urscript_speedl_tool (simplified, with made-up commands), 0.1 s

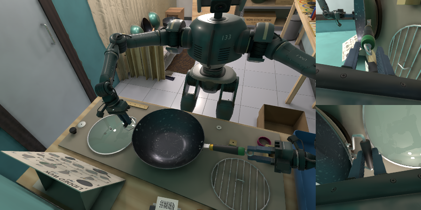R -221 641 556, 30 94 -14, -87 33 37, 17. L 294 610 332, -88 28 38, 17 94 -30, 34. Base. Camera 748, -7 69 72, 100 10 0

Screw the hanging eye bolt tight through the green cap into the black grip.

right: speedl(in_tool([0.000, 0.000, 0.000, 0.00, 0.00, 0.00]), a=5)
right: rq_move(226)
left: speedl(in_tool([0.000, 0.000, 0.000, 0.00, 0.00, 0.00]), a=5)
left: rq_move(177)
set_base([0.000, 0.000, 0.00])
